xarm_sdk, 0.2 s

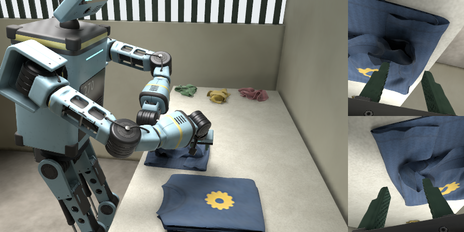R 523 23 892, 1 57 -82, -100 0 -2, 50. L 334 24 892, 3 58 -82, -100 3 -2, 50. Base. Camera 563 -1094 1540, -12 90 -41, 99 14 0
right.set_servo_cartesian([523.3, 23.4, 892.1, -178.9, 35.1, -89.4])
right.set_gripper_position(384)
left.set_servo_cartesian([334.4, 24.2, 891.6, -178.6, 35.2, -90.7])
left.set_gripper_position(385)
base.move(0.0, 0.0, 0.0)

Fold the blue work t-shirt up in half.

right.set_servo_cartesian([525.4, 24.1, 910.1, -179.6, 25.6, -89.7])
left.set_servo_cartesian([333.5, 24.8, 907.6, -179.0, 26.2, -90.9])
base.move(-0.1, -0.1, 0.0)
